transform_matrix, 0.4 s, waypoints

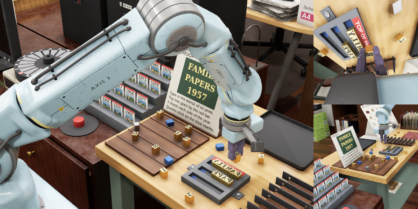R 583 -189 57, 1 -1 -100, 99 -15 1, 16. Base. Camera -195 -706 769, 60 61 -53, 71 -70 -1
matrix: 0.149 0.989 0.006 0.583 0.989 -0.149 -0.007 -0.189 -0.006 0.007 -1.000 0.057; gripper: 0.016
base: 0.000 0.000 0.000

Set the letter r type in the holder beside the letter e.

matrix: 0.012 1.000 0.003 0.524 1.000 -0.012 -0.001 -0.159 -0.001 0.003 -1.000 0.052; gripper: 0.011
